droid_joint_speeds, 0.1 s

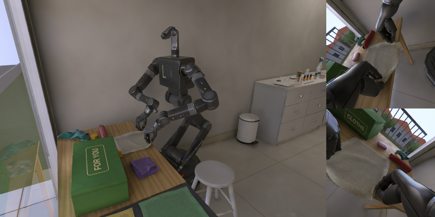R joints 49 5 -92 96 11 -98 102, 374 63 742, 0 0 -100, 98 -22 0, 0, tips 15 47 121, 22 56 125, 4 55 124, -13 54 122, -28 55 109. L joints 39 63 -67 101 82 -35 -32, 403 251 739, 1 0 -100, -54 84 -1, 0, tips 14 -45 121, 18 -56 126, 3 -54 123, -12 -49 122, -27 -51 109. Torso joints 298. Base. Camera 1001 1274 1419, -53 -77 -35, -82 57 -1

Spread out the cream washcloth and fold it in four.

[0.00, 0.00, 0.00, 0.00, 0.00, 0.00, 0.00, 0.89, 0.000, 0.000, 0.000, 0.000, 0.000, 0.000, 0.000, 0.000, 0.000, -0.008, 0.010, -0.002, -0.002, 0.011, 0.000, 0.00, 0.00, 0.00, 0.00, 0.00, 0.00, 0.00, 1.00, 0.000, 0.000, 0.000, 0.000, 0.000, 0.000, 0.000, 0.000, 0.000, 0.000, 0.000, 0.000, 0.000, 0.000, 0.000, 0.000, 0.000, 0.000, 0.00]
